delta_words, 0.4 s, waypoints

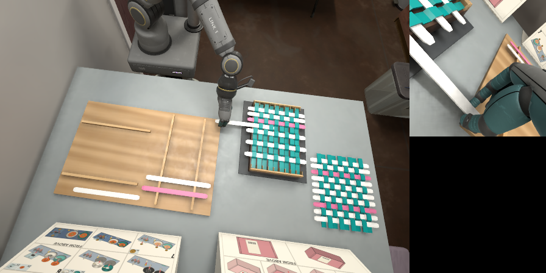R 99 665 292, -1 100 1, -16 0 -99, 5, tips 13 27 105, 13 52 106, 5 37 62. Base. Camera 690, 4 94 33, 100 -5 0

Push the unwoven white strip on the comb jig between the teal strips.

R left 1 up 12 near 1 close 2t500502500i500498499m500500499 B500500500
